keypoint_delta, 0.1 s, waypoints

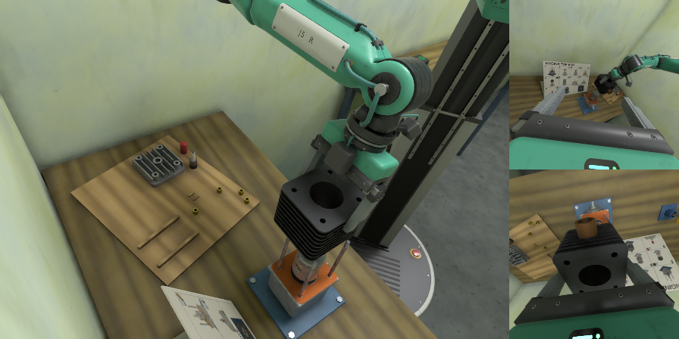R 165 438 359, -22 96 -15, 57 1 -82, 104. L 536 234 183, -94 34 9, -1 -29 96, 110. Camera 754, 8 72 68, 99 -11 0

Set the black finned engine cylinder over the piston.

R508497490507501492498498506 L501500501500499499500499499
